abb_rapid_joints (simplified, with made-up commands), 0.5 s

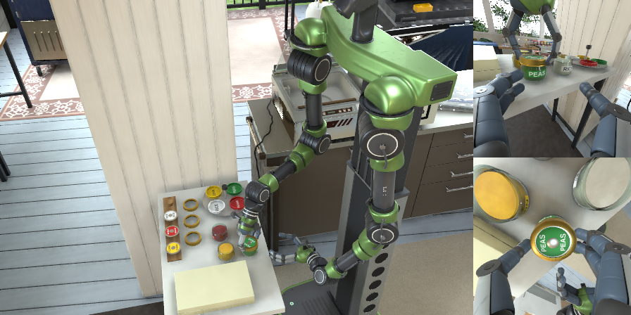R joints -24 -16 102 10 -48 163, 386 -73 922, 0 -2 -100, -81 -59 1, 64, tips 0 -40 144, 12 41 146, -12 41 146. L joints -29 -14 48 120 -72 -62, 277 -35 899, 71 -70 0, -70 -71 0, 87, tips 0 53 145, 12 -52 146, -12 -52 146. Torso joints 830. Base. Camera 764 1060 2336, -23 -74 -63, -94 33 -5
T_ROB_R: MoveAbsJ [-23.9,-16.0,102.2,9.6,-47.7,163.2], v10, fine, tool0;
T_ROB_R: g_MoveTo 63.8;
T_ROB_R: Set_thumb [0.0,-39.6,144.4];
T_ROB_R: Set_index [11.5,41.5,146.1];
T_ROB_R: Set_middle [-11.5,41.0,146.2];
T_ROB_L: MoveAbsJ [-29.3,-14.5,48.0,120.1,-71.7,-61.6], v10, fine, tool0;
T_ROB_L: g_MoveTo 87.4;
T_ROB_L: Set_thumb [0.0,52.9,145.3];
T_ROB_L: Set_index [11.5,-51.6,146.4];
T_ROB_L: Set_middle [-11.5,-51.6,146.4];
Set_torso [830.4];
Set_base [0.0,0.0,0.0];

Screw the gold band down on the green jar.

T_ROB_R: MoveAbsJ [-18.8,-14.5,101.1,28.5,-57.8,129.7], v200, fine, tool0;
T_ROB_R: g_MoveTo 78.9;
T_ROB_R: Set_thumb [0.0,-50.2,144.4];
T_ROB_R: Set_index [11.5,49.8,146.2];
T_ROB_R: Set_middle [-11.5,49.2,146.2];
T_ROB_L: g_MoveTo 87.9;
T_ROB_L: Set_thumb [0.0,53.2,145.3];
T_ROB_L: Set_index [11.5,-52.0,146.4];
T_ROB_L: Set_middle [-11.5,-52.0,146.4];
